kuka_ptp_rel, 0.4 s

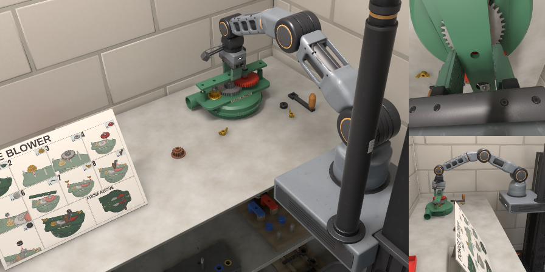R joints 0 56 57 0 61 -90, 681 -5 142, 9 -1 -100, 100 -1 9, 40. Torso joints 583. Base. Camera -552 787 1015, 69 -37 -62, -52 -85 -7

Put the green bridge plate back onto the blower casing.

PTP_REL {A1 -0.02, A2 2.51, A3 -4.34, A4 -0.05, A5 3.76, A6 -0.21}
GRIP(0.0)
